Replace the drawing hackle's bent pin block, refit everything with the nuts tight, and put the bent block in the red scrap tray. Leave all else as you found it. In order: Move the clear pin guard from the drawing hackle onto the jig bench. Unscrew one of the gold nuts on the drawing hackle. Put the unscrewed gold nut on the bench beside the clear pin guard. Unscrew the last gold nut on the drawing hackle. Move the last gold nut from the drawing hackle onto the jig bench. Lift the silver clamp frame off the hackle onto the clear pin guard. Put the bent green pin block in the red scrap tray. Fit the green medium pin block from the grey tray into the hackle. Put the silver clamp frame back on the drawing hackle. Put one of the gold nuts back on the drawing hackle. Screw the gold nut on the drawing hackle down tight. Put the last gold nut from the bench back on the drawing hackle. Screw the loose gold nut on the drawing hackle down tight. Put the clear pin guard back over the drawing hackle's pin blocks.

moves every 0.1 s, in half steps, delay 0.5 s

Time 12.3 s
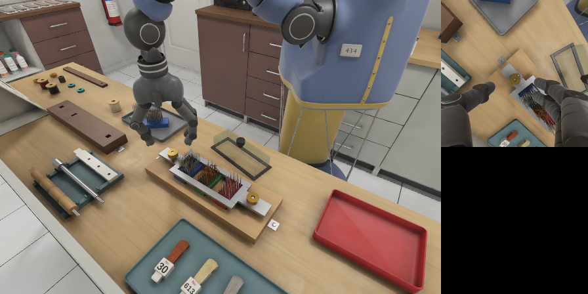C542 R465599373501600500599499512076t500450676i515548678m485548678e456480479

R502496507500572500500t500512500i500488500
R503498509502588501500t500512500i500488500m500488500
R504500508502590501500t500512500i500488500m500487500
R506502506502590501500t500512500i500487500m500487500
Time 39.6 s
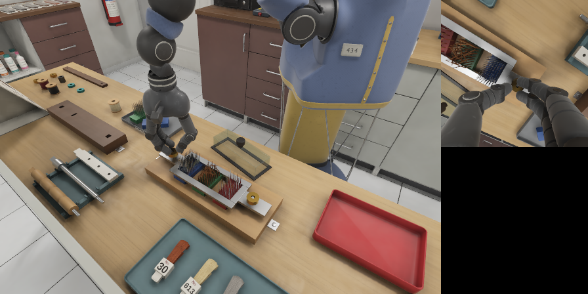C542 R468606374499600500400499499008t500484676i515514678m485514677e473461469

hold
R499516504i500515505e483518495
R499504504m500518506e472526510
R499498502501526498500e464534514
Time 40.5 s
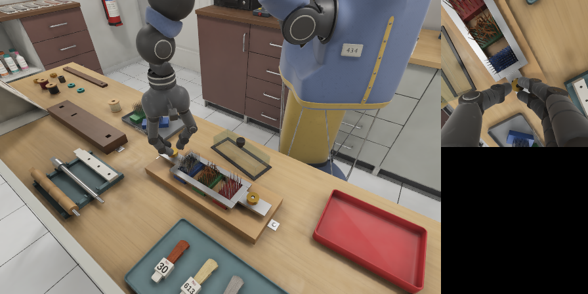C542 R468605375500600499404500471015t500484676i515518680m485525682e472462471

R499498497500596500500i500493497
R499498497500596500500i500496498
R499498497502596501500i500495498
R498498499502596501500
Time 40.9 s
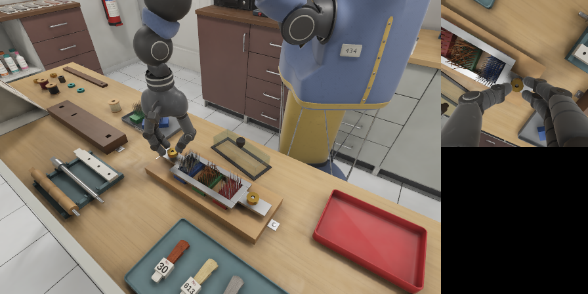C542 R468606374500600500407500536016t500484676i515525682m485520680e466468473

R499498502500596500500i500495499
R497498503499596502500i500499500
R497498501502594501500i500501500
R497498501502588501500e493512496
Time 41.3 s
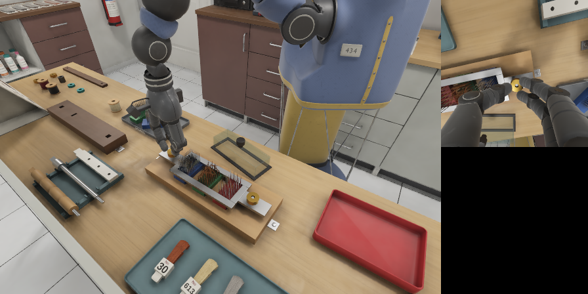C542 R467606373500600500455500589010t500484677i515518679m485515678e460475474

R497498503502586501500
R498496506499590502500e486520504
R498498506499594502500
R500498506500596500500
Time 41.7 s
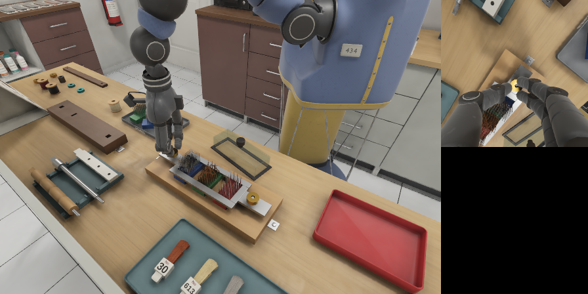C542 R466606373500600500526500596008t500484677i515514678m485515678e455481476

R502500507500596500500
R501498509502596501500
R502498507502596501500
R505498506500596500500
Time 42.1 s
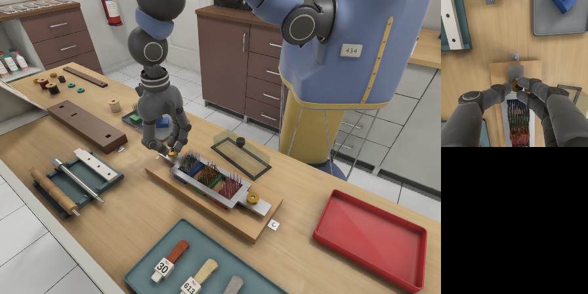C542 R465606373500600500581500558009t500484677i515515678m485515678e453484477

R505498506500596500500
R505498506502596501500
R506498506502596501500
R507498504500594500500
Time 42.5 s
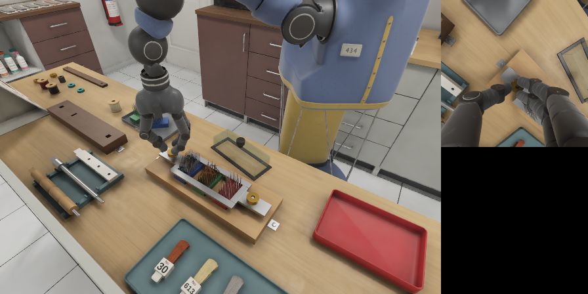C542 R465606375500600500599500489009t500484677i515515678m485515678e449491479

R507498504500592500500e493516502
R507498504502590501500e501500496
R508498502502586501500e497506495
R506498500500584500500e499502497
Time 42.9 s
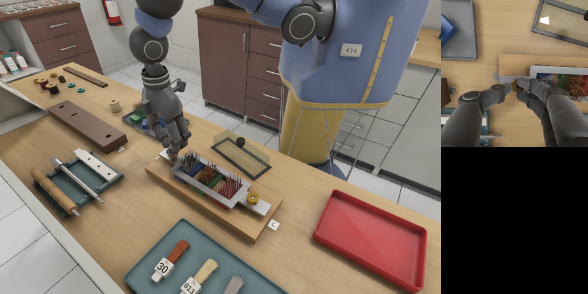C542 R465606376500600500559500419009t500484677i515515678m485515678e446497480

R506498502500586500500e509482499
R506498502500586500500
R506506500500566500500
R504520501500532500500e480542496
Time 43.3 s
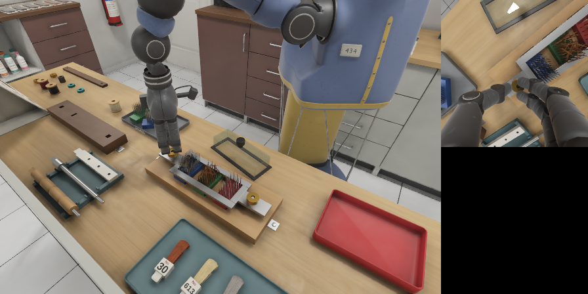C542 R466606376500600500503500400009t500484677i515515678m485515678e446498480

R501524503500486500500
R500524506501440498500i500502502
R500522508503414499500m500504503
R500522508503406499500
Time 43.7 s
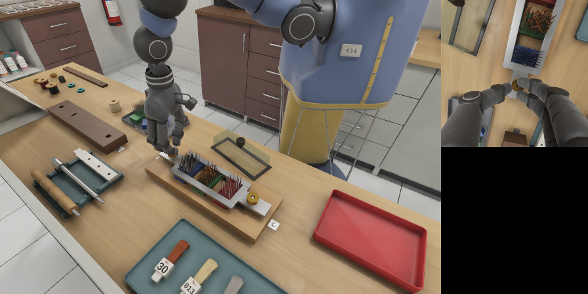C542 R467606376500600500443500418008t500484677i515515678m485515678e446497480

R500522508503404499500i500503504m500506504
R498522508503404499500i500504504
R498522506504404499500i500505505m500508505
R498522506504404501500m500509505
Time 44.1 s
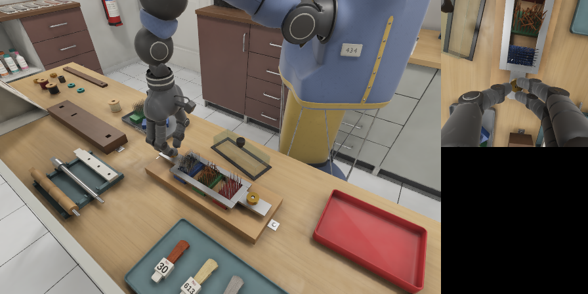C542 R467606375499600499461498408006t500484677i515513676m485511676e446498480

R499522504504404501500i500506505
R497522503504402501500i500507505m500511505
R497524503502400501500i500508505m500511505
R497524503501400503500m500512505e514478483
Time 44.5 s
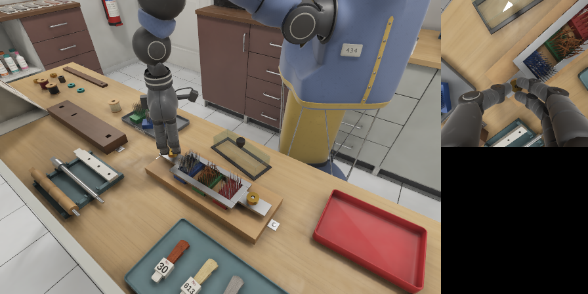C542 R466606375500600498530498405006t500484677i515513676m485511676e448494480

R499524502501402503500i500509505m500513505e517476480
R500524500501402503500m500513505e515480479
R500524500499400502500i500510506m500513506e514482481
R502524501499400502500m500514506
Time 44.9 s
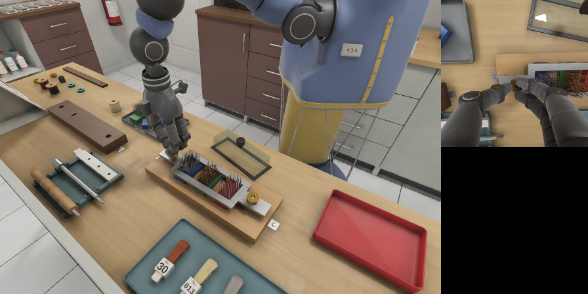C542 R465606375501600499586499449005t500484677i515512677m485511677e451488479

R504524501499400502500m500514506
R504526501499402502500i500510505
R506526502499402502500m500515505
R506526502499400502500i500511505m500515505
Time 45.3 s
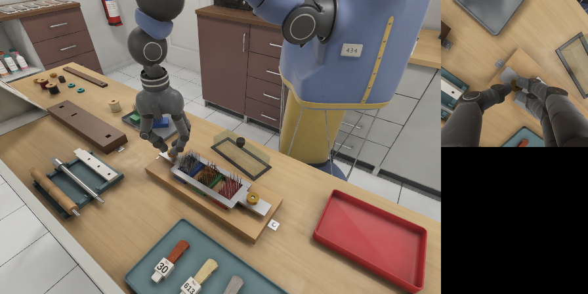C542 R465606374501600500596499528007t500484677i515513677m485513677e456480476

R507526504497398501500m500516505
R506526506498398499500i500511505
R506526506498396499500m500516505
R506526508498396499500e519482487
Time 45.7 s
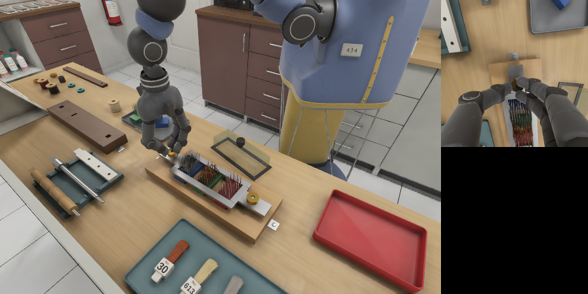C542 R466606373500600500553499585007t500484677i515514678m485513678e461473473

R505526510498396499500i500511505m500516505
R505526510499396497500
R503524509499398497500i500512505m500517505
R503524511499398497500
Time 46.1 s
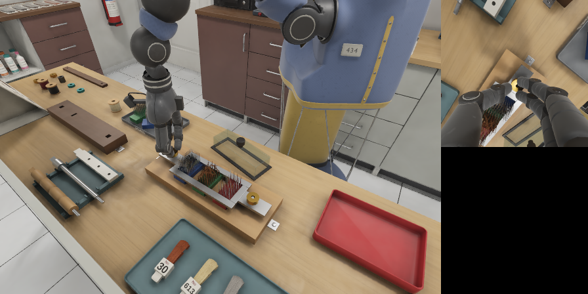C542 R467606372500600501489499599008t500484677i515514678m485514678e467467470

R501524511499400497500
R501524511499400497500m500517505
R499524510499400497500i500513505
R500524508501416496500m500517505
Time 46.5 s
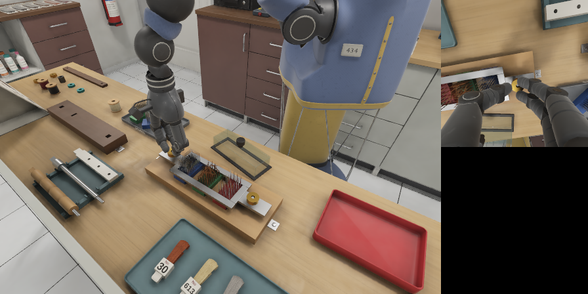C542 R468606373499600501423499564008t500484677i515514678m485514678e475460467

R500524506501454496500
Ri500514505m500518505
hold
R501524504503498499500m500518506
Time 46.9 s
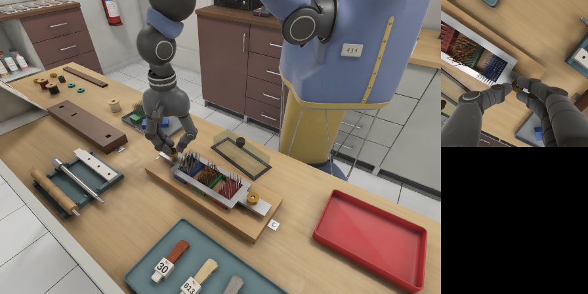C542 R468606374499600499401499486008t500484677i515514678m485514678e481454466

R501520504t500493500i500522505m500525505
R499508502t500487500i500531504m500534504e474522504
R497500501501514496500i500533503m500536503e459532519
R496498501501552498500i500525501m500517500
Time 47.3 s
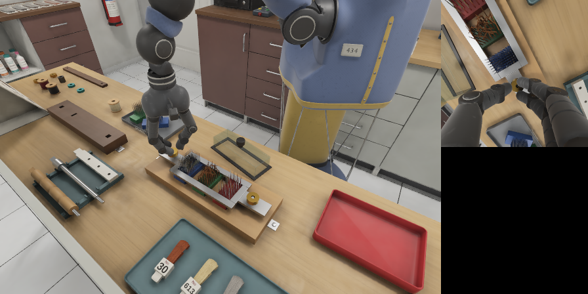C542 R468606375499600499406499467008t500484677i515514678m485515677e482453465

R500490500500584500500t500497500i500496498m500491498
R505490497500596500500i500486497m500482497
R504494499500598500500i500485498
R501498498502598501500m500492499
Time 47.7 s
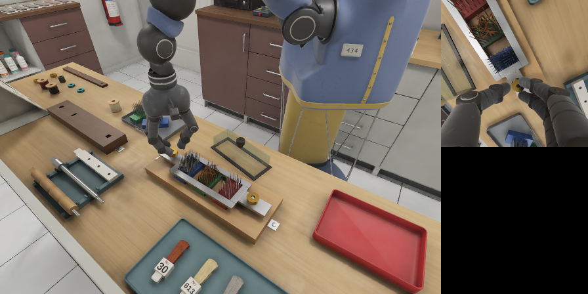C542 R468606375499600499405499468036t500475677i515531681m485536681e479456467

R498500499502596501500
R501500498500596500500i500498500m500498500
R500498500500598500500
R499498502500598500500
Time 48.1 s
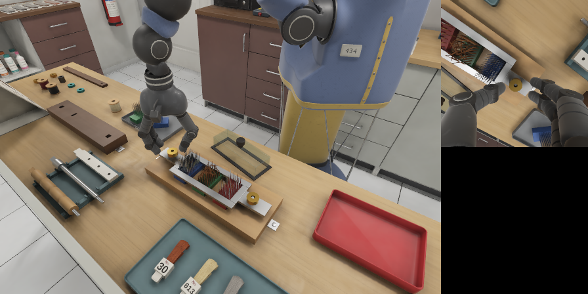C542 R467605374500600499404500529041t500471677i515534679m485534679e472461471

R499498502502598501500
R499498502502598501500
R500498500502596501500
R499498502499596502500
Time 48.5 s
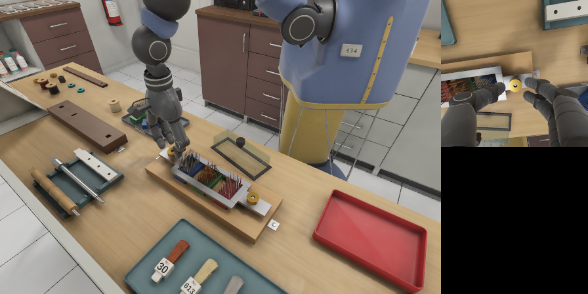C542 R467606374500600500458500591035t500471677i515529678m485529678e465468473

R501498503499598502500
R501498504502598501500
R501502504502586501500e482526499
R501510503500548500500
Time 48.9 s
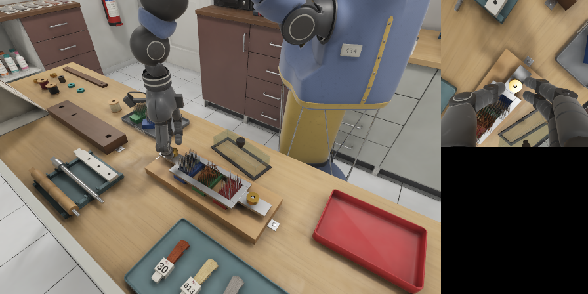C542 R466606374500600500530500595035t500471677i515528678m485528678e460475475

R503518503500514500500
R501518503
R502512501
hold
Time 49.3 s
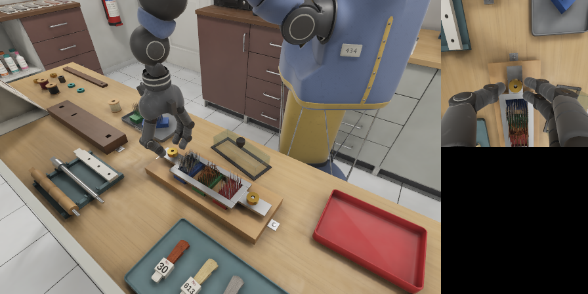C542 R466606374500600500585500552035t500471677i515528678m485528678e455481477

hold
R502498501t500502500i500498500m500498500
R503500499t500505500i500494500m500494500
hold
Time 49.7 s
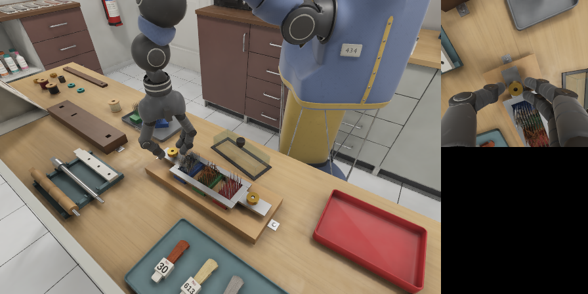C542 R466610374500600500588500547035t500471677i515528678m485528678e454484476

Rt500505500i500494500m500494500
R501498503t500505500i500494500m500494500
R501498503498496499500t500501499i500498499m500499499
R502498501498466499500t500506498i500494498m500495498
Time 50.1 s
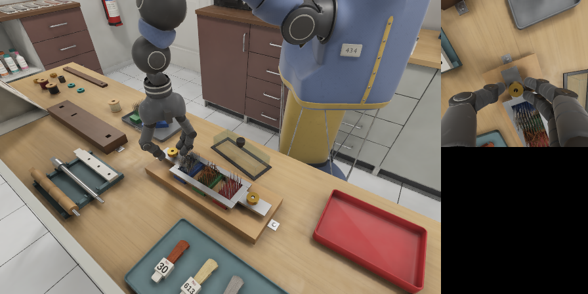C542 R466610374500600500588500547034t500471677i515527678m485527678e454484475

R502498501500434500500t500513495i500489496m500490496
R503496499499420502500t500517493i500486495m500487495
R504496499499418502500i500486494
R504496501498418499500t500517493i500483493m500486495
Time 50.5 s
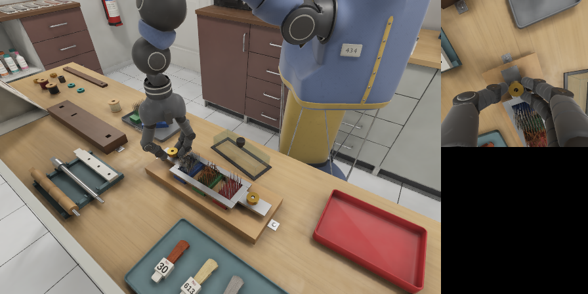C542 R466610374500600500588500548022t500477677i515522679m485521678e454484476

R502496501498416499500i500479492m500488496
R502496501497416501500i500475492m500489497
R497496501497420501500i500475492m500490497
R492494500497448501500
